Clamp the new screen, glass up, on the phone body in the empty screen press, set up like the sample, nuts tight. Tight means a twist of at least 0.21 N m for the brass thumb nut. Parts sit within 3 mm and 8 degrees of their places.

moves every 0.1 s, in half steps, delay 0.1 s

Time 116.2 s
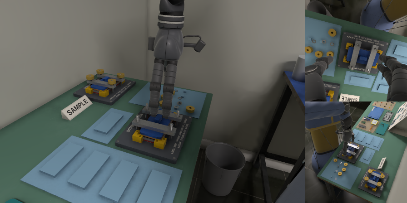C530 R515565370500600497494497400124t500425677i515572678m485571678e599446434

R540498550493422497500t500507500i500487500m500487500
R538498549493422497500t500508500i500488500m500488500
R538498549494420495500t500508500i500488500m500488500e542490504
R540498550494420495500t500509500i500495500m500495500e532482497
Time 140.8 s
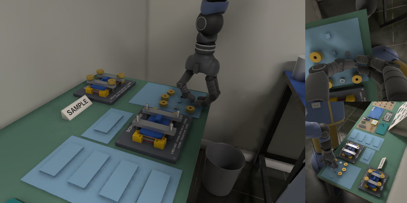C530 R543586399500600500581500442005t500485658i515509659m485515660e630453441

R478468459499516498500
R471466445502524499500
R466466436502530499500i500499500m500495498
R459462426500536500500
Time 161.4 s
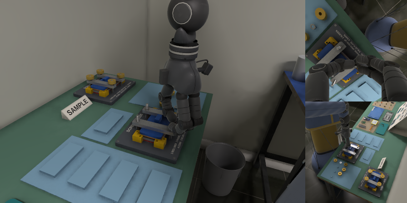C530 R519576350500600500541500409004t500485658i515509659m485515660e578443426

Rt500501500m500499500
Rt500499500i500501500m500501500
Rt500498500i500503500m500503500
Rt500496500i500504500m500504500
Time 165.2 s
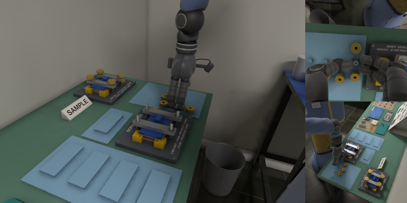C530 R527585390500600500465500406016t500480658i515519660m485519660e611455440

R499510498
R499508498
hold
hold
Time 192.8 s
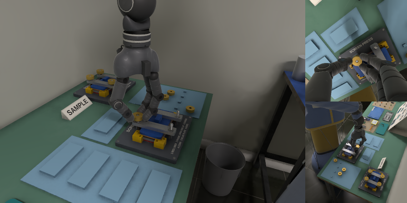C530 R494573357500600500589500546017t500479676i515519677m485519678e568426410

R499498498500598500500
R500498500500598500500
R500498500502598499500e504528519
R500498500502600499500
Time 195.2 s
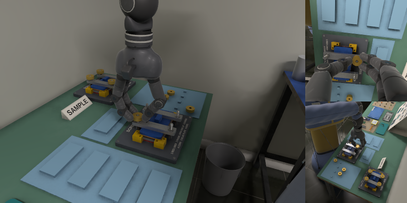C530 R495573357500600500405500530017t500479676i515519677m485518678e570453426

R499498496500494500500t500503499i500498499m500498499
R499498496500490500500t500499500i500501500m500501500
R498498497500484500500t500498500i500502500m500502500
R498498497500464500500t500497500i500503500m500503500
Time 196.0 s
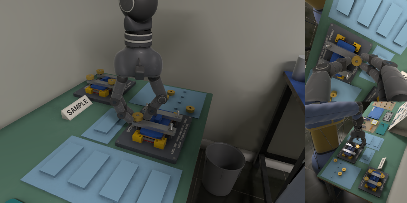C530 R495573357500600500402500478025t500475676i515522678m485522678e570450424

R500498500501402502500t500500499i500501500m500502500
R499498498500402500500t500499500i500502500e501478492
R497498500500402500500
R497498500500404500500e500478490
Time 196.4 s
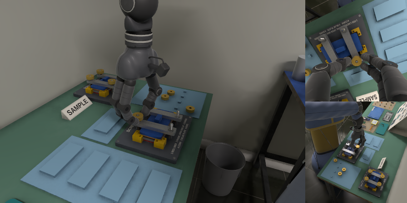C530 R495573357500600500434500425026t500474676i515523678m485524678e570446423

R498498497500404500500
R498498497500402500500e499478488
R498498497500402500500
R498498497501404502500e499478488
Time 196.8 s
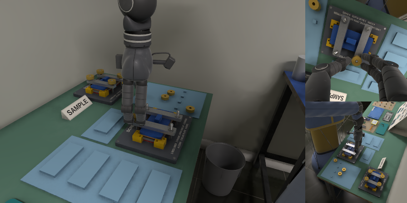C530 R495573357500600500510500400028t500474676i515524678m485524678e569440419

R496498498500404503500
R499498498500402500500e499478488
R498498497500402500500
R498498497500402500500e497476482
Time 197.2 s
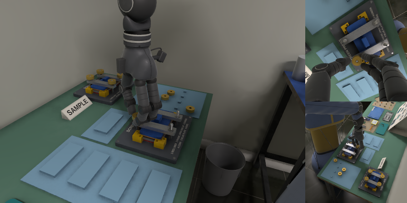C530 R494573357500600500566500425028t500474676i515524678m485524678e569436417

R499498496500402500500
R499498496500404500500
R499498496500404503500e498476484
R499498496498402501500
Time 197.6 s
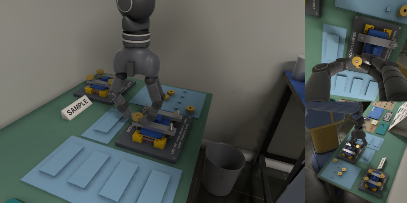C530 R494573357500600500600500497028t500474676i515524678m485524678e568429412

R501496494500402500500
R500498497501404502500e497478482
R500498497501404502500
R500498497500404500500e499478481
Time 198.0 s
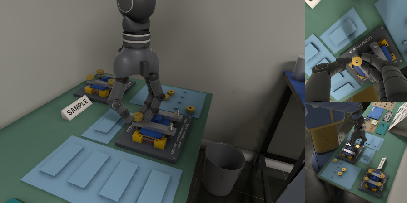C530 R494573357500600500577500564028t500474676i515524678m485524678e567423408

R500498497500402500500
R499498496498402501500e498476480
R500498497500404500500
R503498498500402500500
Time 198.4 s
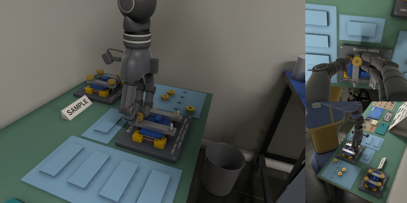C530 R494573356500600500516500599028t500474676i515524678m485524678e566418402

R503498498500402500500
R502498499500406500500e499478478
R500498497500416500500
R500496497500434500500
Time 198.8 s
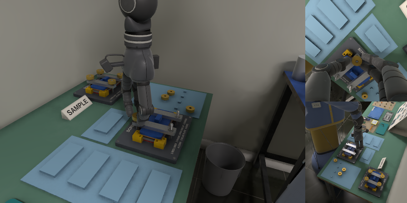C530 R495573356500600500455500589028t500474676i515524678m485524678e566414399

R500498500500464500500
hold
R499498498
hold
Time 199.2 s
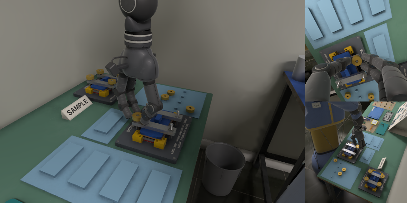C530 R495573357500600500430500571028t500474676i515524678m485524678e566412396

Rt500504500i500496500m500495500
hold
Rt500504500
Rt500499500i500496500m500499500
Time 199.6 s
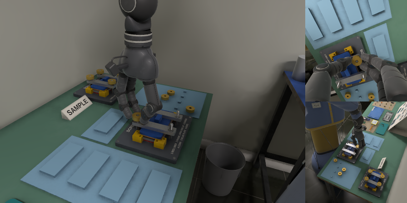C530 R495573357500600500430500571021t500477676i515521678m485520678e566412396

Rt500501500i500501500
Rt500505498i500497499m500496498
Rt500510497i500495498m500493498
Rt500511497i500493498m500492498
R499498496500508500500t500510497m500492498
R498498497500534500500i500493498e501508512
R498498497500562500500m500491497
R498498497500584500500t500510497i500493498
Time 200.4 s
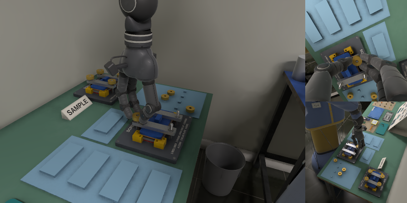C530 R495573356500600500443500582020t500478676i515520678m485520678e566414398

R498498497500596500500t500511496e504526527
R496498498500598500500
R495500496500598500500
R496498498500598500500e502528523
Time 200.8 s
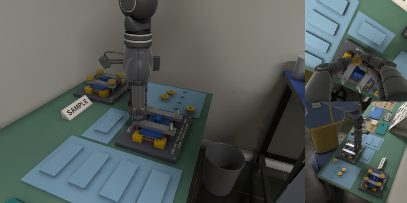C530 R495573356500600500500500600019t500478676i515520678m485520678e567418403

R496498498500600497500
R496498498500600497500
R497498500500598500500e505528524
R499500498500598500500
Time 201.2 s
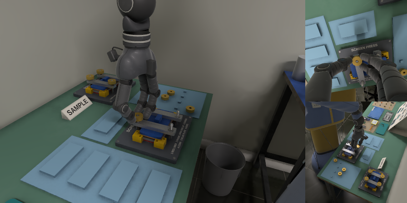C530 R494573356500600500573500568019t500479676i515520678m485520678e567425409

R499498498500598500500
R497498500502598499500e502528520
R499500498502600499500
R499498498502600499500e503526518
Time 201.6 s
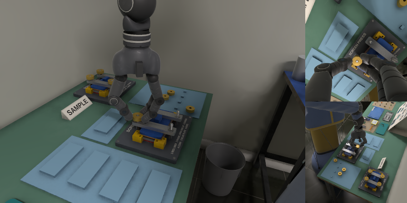C530 R494573357500600500599500511019t500479676i515520678m485520678e568429412

R499498498500598500500
R500498500500598500500e506524518
R502498499500598500500
R500500497500600500500
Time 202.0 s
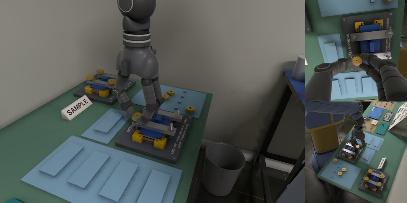C530 R494573357500600500581500442019t500479676i515520678m485520678e569434416

R500498497499600498500e502530516
R500498497499598498500
R502500496502598499500e503522515
R502498496502598499500
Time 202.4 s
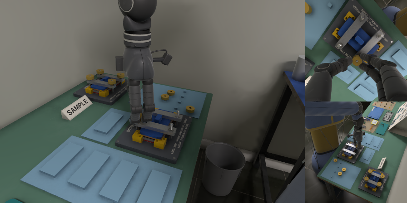C530 R494573358500600500513500401019t500479676i515520678m485520678e570441420

R501498494499598498500
R501498494499598498500e503528515
R501498494500598500500
R501498494502598499500e501522512
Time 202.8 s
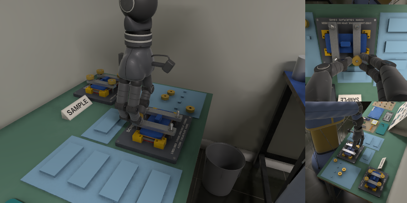C530 R495573358500600500443500418019t500478676i515520678m485520678e570446423

R499498496500600500500
R498498494499600498500e501524512
R498498494499598498500
R498500494500594500500
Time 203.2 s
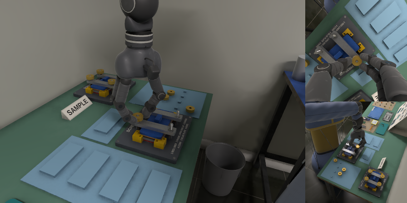C530 R495573357500600500405500468019t500478676i515519678m485519678e571450425

R498498494500584500500e500520507
R498498494500562500500
R498498494500530500500
hold
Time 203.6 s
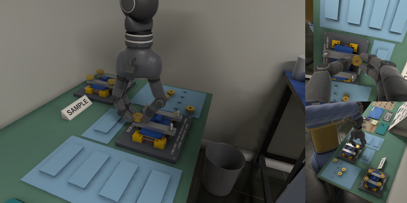C530 R495573357500600500405500530019t500478676i515519678m485520678e570454426

hold
R498500497t500508497m500493498
Rt500503499i500498499m500497499
Rt500499500i500501500m500501500
R499496496t500498500i500502500m500502500
R499488496t500497500i500504500m500504500e503482493
R499478498502496499500t500496500i500505500m500504500e505460487
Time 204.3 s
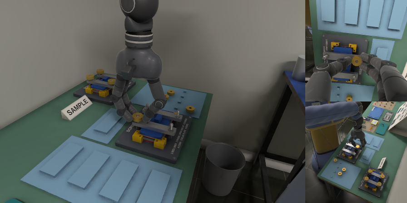C530 R495573357499600500405500530023t500476676i515521678m485522678e571452426

R501462502502482499500t500497500i500504500e513440481
R503450508500466500500i500503500m500503500e527438486
R511452522500442500500e539450497
R514464534500424500500e546460502
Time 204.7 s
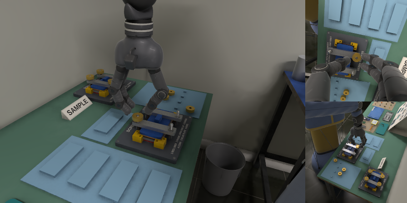C530 R496565358500600500401500513030t500472677i515525678m485525678e575440423

R517482542500414500500i500501500m500501500e545474508
R517496544500412500500e543484511
R517508544500414500500e536494513
R517514544500416500500e533496511
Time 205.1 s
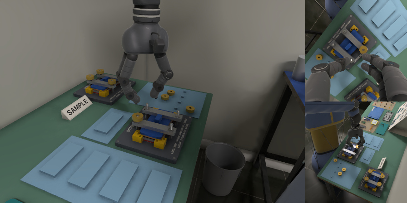C530 R500562368500600500412500452031t500472677i515526678m485526678e584435424

R519516543500416500500e533510518
R519518543500416500500e532518521
R520520545501414502500
R519518543501412502500
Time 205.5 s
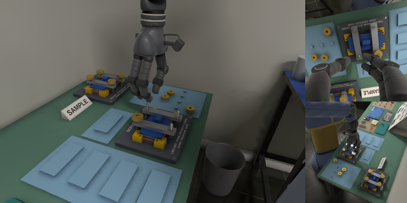C530 R504566378500600499457499410032t500472676i515526678m485526678e591437428

R519518543503410500500e525496507
R517516544503412500500e522494504
R517516544501412502500e529494506
R520518545500412500500e526496506
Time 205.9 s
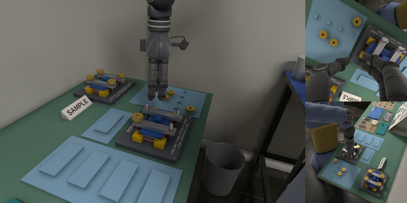C530 R508570388500600500521500402032t500472676i515526678m485526678e597436429

R520518545500412500500e523498505
R520518545501412502500e523498505
R519520548501416502500e523498505
R520520549503424500500e523500505
